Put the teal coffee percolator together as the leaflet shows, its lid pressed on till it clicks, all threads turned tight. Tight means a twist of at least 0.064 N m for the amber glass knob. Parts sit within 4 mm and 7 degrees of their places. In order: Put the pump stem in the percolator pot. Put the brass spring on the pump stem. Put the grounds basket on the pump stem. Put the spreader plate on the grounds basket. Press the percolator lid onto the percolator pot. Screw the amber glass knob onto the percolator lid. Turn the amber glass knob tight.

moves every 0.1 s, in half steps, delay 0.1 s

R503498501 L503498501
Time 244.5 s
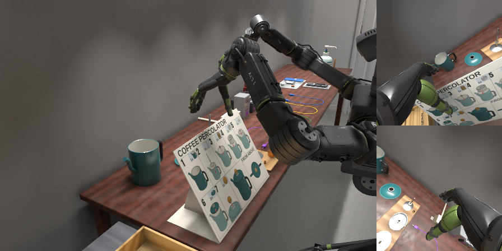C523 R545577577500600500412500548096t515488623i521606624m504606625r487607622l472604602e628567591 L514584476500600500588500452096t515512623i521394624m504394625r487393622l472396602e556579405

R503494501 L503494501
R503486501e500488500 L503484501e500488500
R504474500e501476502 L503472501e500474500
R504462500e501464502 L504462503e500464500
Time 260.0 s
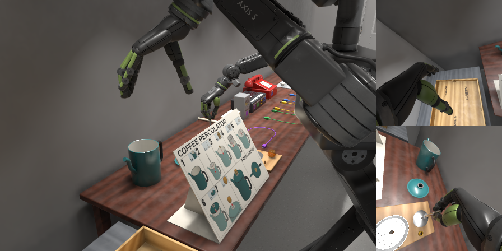C523 R520626571499600500404499471002t515535625i524552626m507553626r490540566l479539560e614557591 L481540389500600500600500493096t515512623i521394624m504394625r487393622l472396602e548536342

Rt500505498i499498499m499496498r500500497
R501498499500498500500t500505499r500500497l500501498
R501496499500496500500
hold
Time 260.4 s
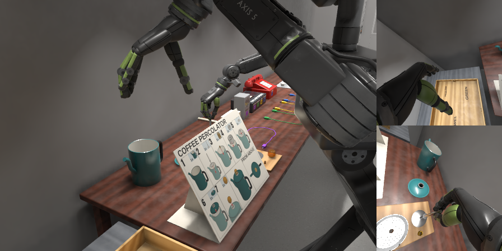C523 R520626571500600500405500469001t515536624i523552626m506552625r490540563l478540557e614557591 L481540389500600500600500493096t515512623i521394624m504394625r487393622l472396602e548536342

R501492499
R501488499
R501478499
R501470499
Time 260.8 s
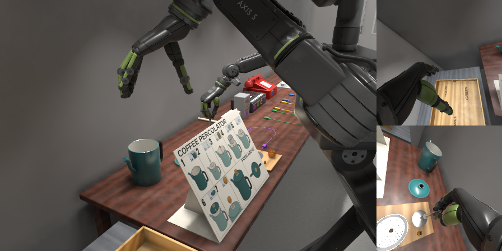C523 R520625571500600499405500468000t515537624i524552626m506552625r490540562l478540557e615557591 L481540389500600500600500493096t515512623i521394624m504394625r487393622l472396602e548536342

R504468499
R503472497
R503482497
R501492499
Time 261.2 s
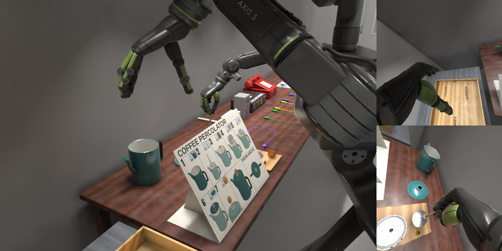C523 R520619571500600500405499468000t515537624i524552626m506552625r490540562l478540557e616557591 L481540389500600500600500493096t515512623i521394624m504394625r487393622l472396602e548536342

hold
hold
R486478489
R466458475500498500500
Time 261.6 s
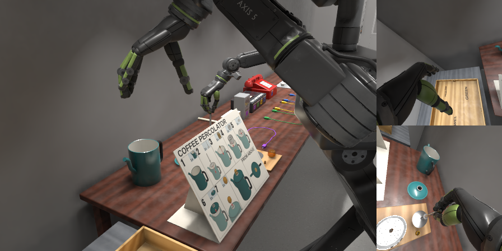C523 R520618571500600499405500468000t515537624i524552626m506552625r490540562l478540557e615557591 L481540389500600500600500493096t515512623i521394624m504394625r487393622l472396602e548536342

R446438461
R433424452500498500500
R425416445500496500500
R425416442
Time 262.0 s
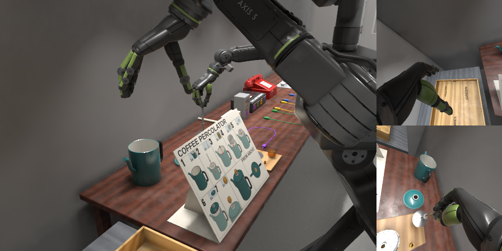C523 R507604563500600499406500466000t515537624i524552626m506552625r490540562l478540557e599556592 L480540389500600500600500493096t515512623i521394624m504394625r487393622l472396602e548536342

R425418436501496501500
R425422433501496501500
R424428432500496500500e398470471
R421434427499496501500
